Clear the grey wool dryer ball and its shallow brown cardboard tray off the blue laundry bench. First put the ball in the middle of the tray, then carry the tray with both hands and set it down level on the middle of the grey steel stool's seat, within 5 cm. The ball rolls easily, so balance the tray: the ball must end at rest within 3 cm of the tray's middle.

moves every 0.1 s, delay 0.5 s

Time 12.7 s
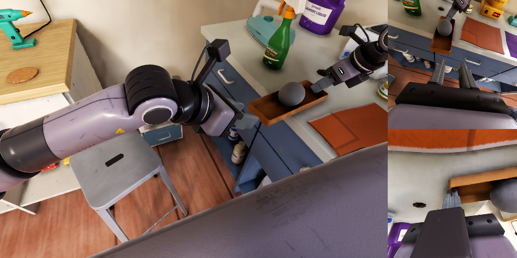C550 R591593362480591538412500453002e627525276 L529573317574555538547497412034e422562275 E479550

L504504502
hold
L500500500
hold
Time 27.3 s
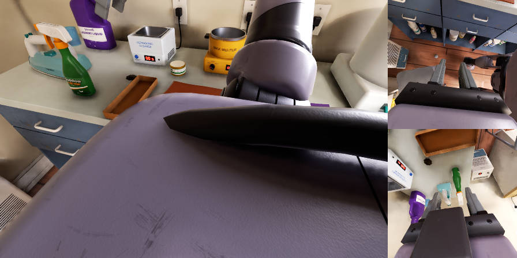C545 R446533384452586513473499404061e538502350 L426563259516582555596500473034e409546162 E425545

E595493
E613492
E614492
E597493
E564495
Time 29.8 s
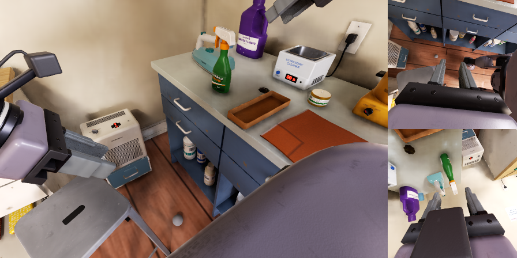C542 R551528385447569550420479443061e611510295 L462564298547582532556500417034e387547235 E465542

R504455517506507538500e503525508
R510456518504509539500
R516459519502510539500
R520464520499510540500
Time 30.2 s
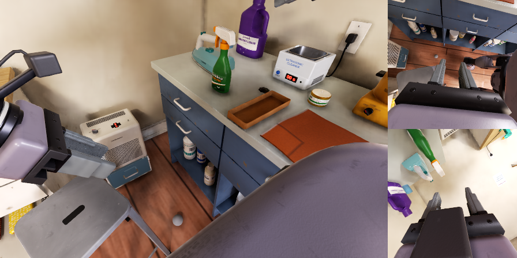C542 R545512392425528560435449443061e614519296 L462564298547582532556500417034e387547235 E465542

R522471522496510540500
R521478523493510540500
R518487524490510538500
R513496524487509535500e483514522 Le499500500
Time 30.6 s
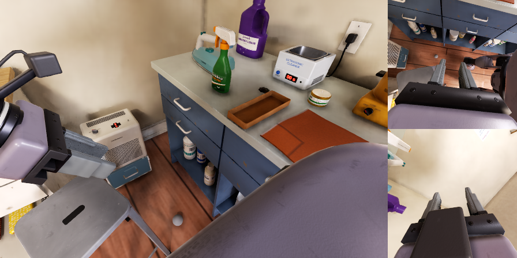C542 R548495399429486569461426445061e615530300 L462564298547582532556500417034e387547235 E465542

R505505523483508532500e481509523 Le499500500
R495509519481506529500e479503522 Le499500500
R483514515479504525500e476500523 Le499500500
R472517511476502522500e471497524
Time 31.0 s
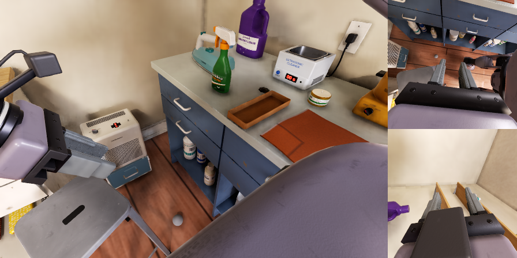C542 R557484408458457580503411454061e611538308 L462564298547582532557500418034e387547235 E465542

R457519507473498520500e465494526
R444520501471493516500
R435523493469489513500
R440528489466489510500
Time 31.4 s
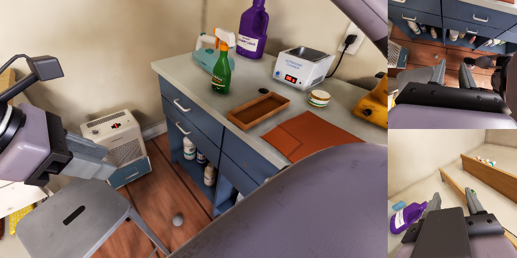C542 R557487417486467593541412475061e602541318 L462565298547582532556500417034e387548235 E465542

R462535491464493508500
R489539497465498507500
R509538502469502507500e487490503
R517533501473504506500e493489501
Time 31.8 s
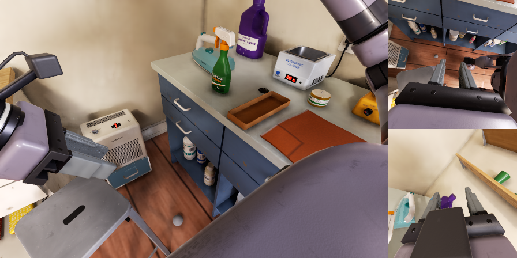C542 R537495419485503599564424513061e585537329 L462565298547582532557500418034e387547234 E465542

R517527497476504505500e495489500
R514523494478503505500e495490500
R512520493480503505500e495491500
R509517492482502505500e495492500
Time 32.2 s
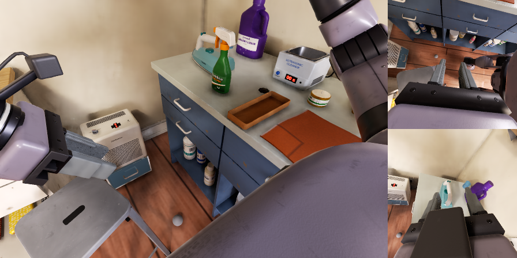C542 R524509417475548584570450550061e574532333 L462565298547582532557500417034e387547235 E465542

R508513491485502505500e497494500
R506509491488501504500e498496499
R504506493490501503500e498495498
R503505494492500502500
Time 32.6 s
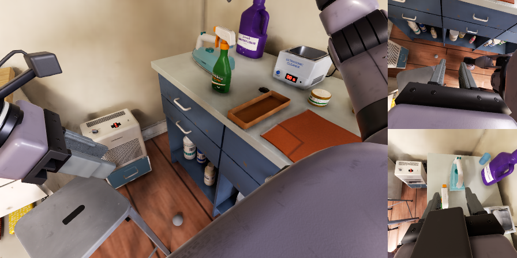C542 R531520415473572564577476560061e572528333 L462564298547582532556500417034e387547235 E465542

R502503496495500502500
R501502498497500501500
R501501499
hold
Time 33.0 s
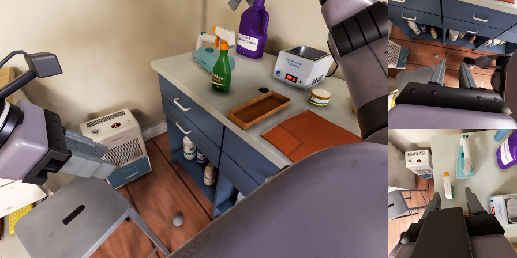C542 R534525411469582548579494561061e571525333 L462564298547582532556500417034e387547235 E465542

hold
hold
R496510501500502500500
R492521503500503500500
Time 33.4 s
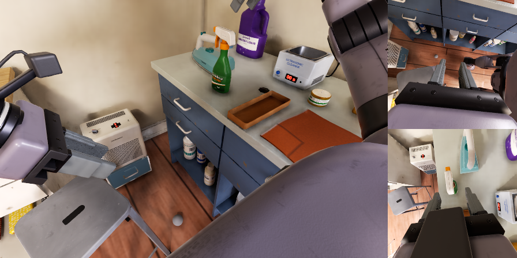C542 R535527410468585542579500561061e571524333 L462564298547582532556500417034e387547235 E465542

R488531506500503500500
R486536509500503500500
R487535511500503500500
R489529512
R492521510
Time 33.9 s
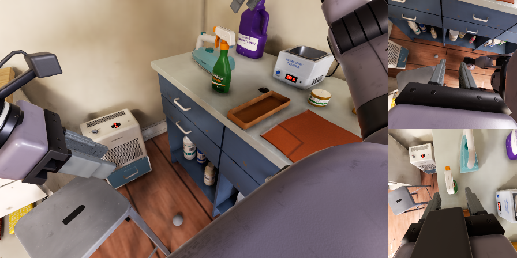C542 R534530410469585543580500560061e572528333 L462564298547582532556500417034e387547235 E465542

R495514507
R498507504
hold
hold
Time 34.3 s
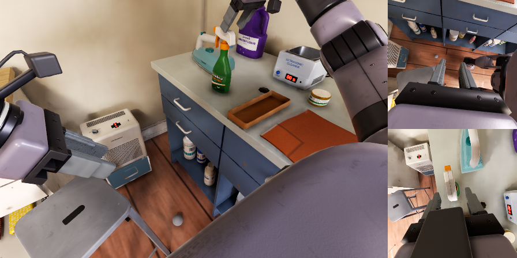C542 R529544414470585544583500556061e571535334 L462564298547582532557500417034e387547235 E465542

R500500500500500500460
R500500500500500500460
R500500500500500500460
R500500500500500500460
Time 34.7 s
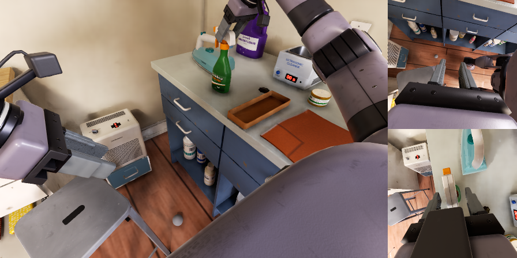C542 R527549417470585544583500556061e570536335 L462564298547582532557500417034e387547235 E465542

R500500500500500500490
R500500500500500500490
R500500500500500500490
hold
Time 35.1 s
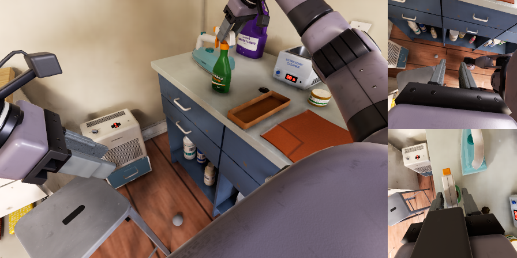C542 R527549417470585544583500556028e570536335 L462564298547582532557500417034e387547235 E465542

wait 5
R500499500
R500497500
R500494500
R500492499
R499490499
hold
R500495499
hold
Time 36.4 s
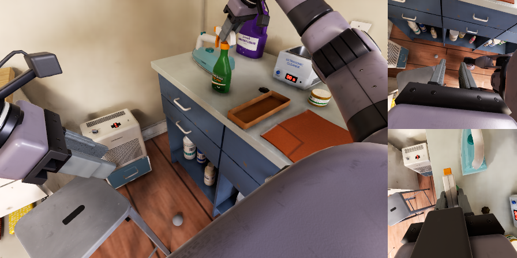C542 R527549417470585544583500556028e569536335 L462564298547582532556500417034e387547234 E465542

hold
hold
hold
R495494497
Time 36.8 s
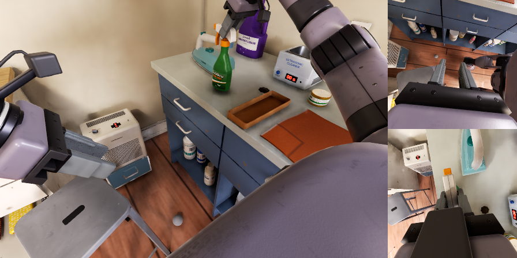C542 R526547417471585544583500556028e569534335 L462564298547582532556500417034e387547234 E465542

R488490495
R479489490501499501500
R473491487e496496501
R467494483
R462496480
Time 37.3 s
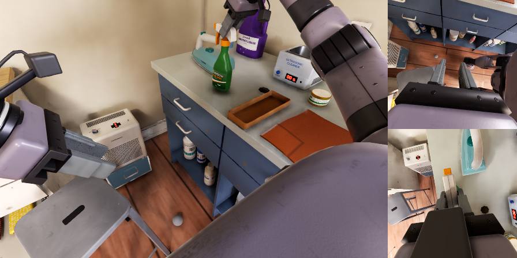C542 R526546416471585544583500556028e568534335 L462564298547582532556500417034e387547234 E465542

R459500477
R459502477
R459502477
R459502478
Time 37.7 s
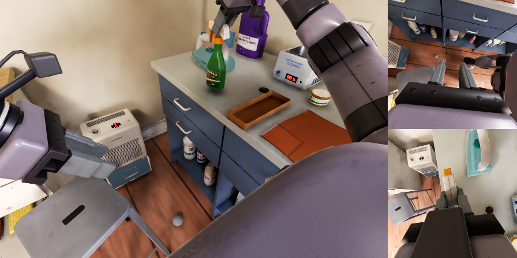C542 R517543412470584544582500557028e566533335 L462564298547582532556500417034e387547234 E465542

R459503478
R460505478
R462510478500500500500
R465517480e484505500
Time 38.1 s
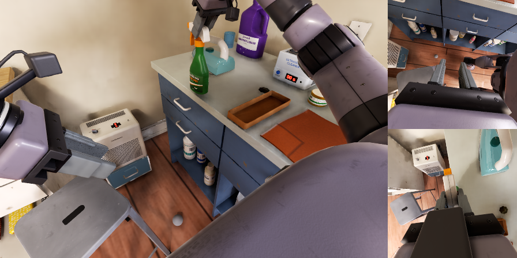C542 R499544403469584544582500557028e560535336 L462564298547582532556500417034e387547234 E465542

R471527483e490511500
R477534486e493515501
R484540489
R489541493
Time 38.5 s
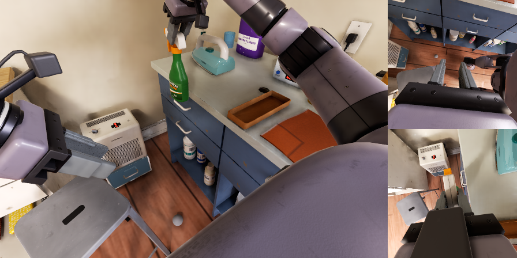C542 R481546394469584544582500557028e551537337 L462564298547582532556500417034e387547234 E465542

R493541495
R494539495
R495534495
R496527496
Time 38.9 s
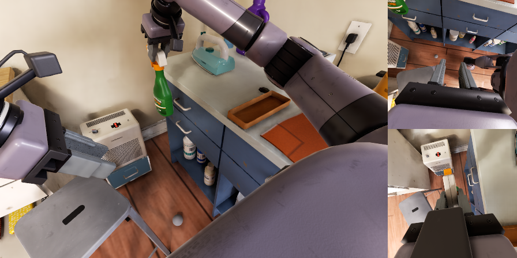C542 R469560387469584544582500557028e548543337 L462564298547582532556500417034e387547234 E465542

R497519497
R498513498
R499506499
hold
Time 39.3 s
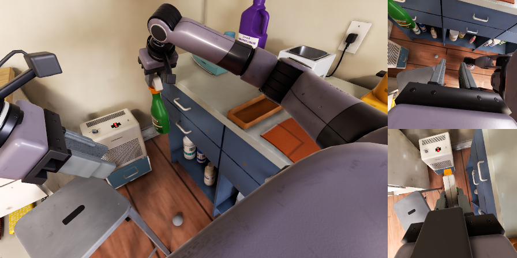C542 R466578385469584544582500557028e548552336 L462564298547582532556500417034e387547234 E465542

hold
hold
hold
hold
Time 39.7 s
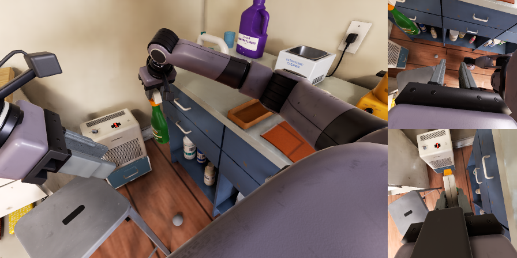C542 R465586384469584544582500557028e548555336 L462564298547582532557500417034e387547234 E465542

R500497500
hold
hold
R501498499
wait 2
Re497508498
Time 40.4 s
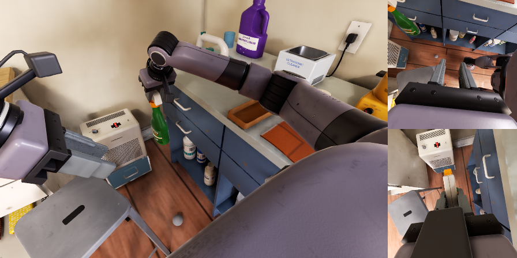C542 R464587384469585544582500557028e548555336 L462564298547582532556500417034e387547234 E465542

Re493517496
Re490523494
R500499499e488525492
R500499499e486523491
Re485522490
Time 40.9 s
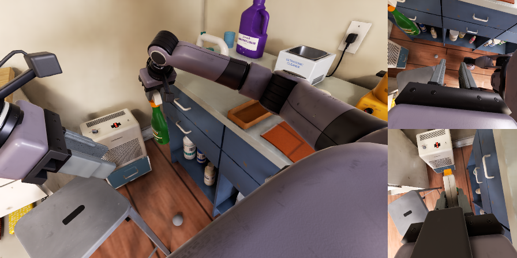C542 R465586384469584544582500557028e548556335 L462564298547582532556500417034e387547234 E465542

Re484521489
R500499499e482520488
R500499499500500500500e481518487
Re480516486
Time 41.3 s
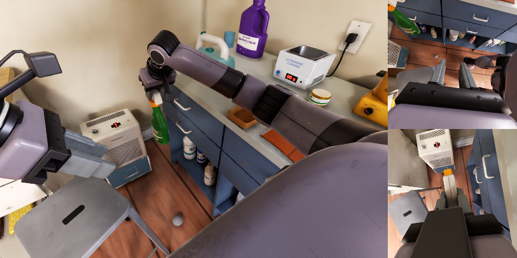C542 R465586384469585544582500557028e543566332 L462564298547582532557500417034e387547234 E465542

Re479515485
R500499499e477513484
Re482509487
hold
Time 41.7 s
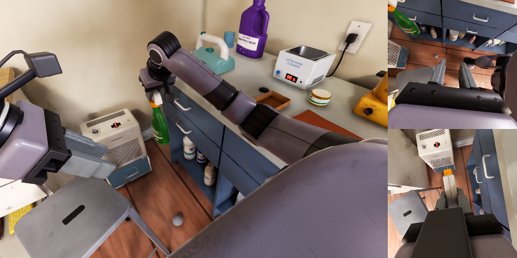C542 R465586384469584544582500557028e535575327 L462564298547582532556500417034e387547234 E465542

hold
R501505499
R501514499
R501525498
